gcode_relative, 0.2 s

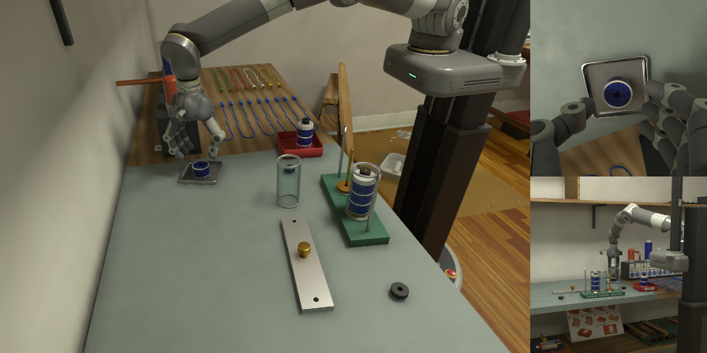R 777 58 81, 0 0 -100, 87 -49 0, 60, tips 0 -43 176, 30 41 178, 0 41 178, -30 40 178. Base. Camera 781 907 548, -19 -81 -56, -97 23 -1

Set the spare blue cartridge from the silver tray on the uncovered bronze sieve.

G91 G1 X-1.7 Y2.3 Z-22.1 A0.0 B0.0 C0.0 S61.8
